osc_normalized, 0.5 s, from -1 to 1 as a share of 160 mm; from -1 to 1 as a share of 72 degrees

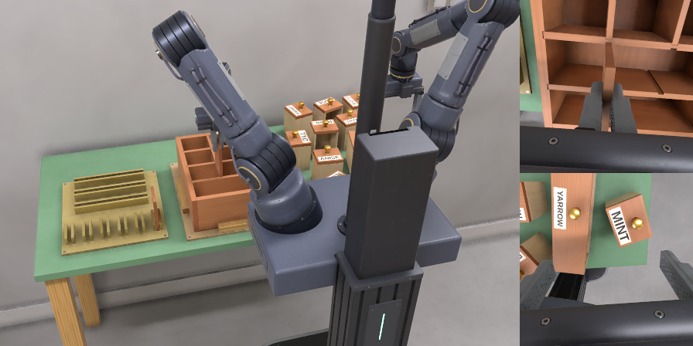R 320 -257 245, 0 0 -100, 1 -100 0, 110. L 365 256 194, 0 0 -100, -1 -100 0, 8. Base. Camera -1039 509 1147, 78 -21 -59, -26 -97 0

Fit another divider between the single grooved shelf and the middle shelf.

[-0.002, -0.002, 0.000, 0.000, 0.000, 0.000, -1.00, -0.001, 0.000, -0.088, 0.000, 0.000, 0.000, 1.00, 0.000, 0.000, 0.000]
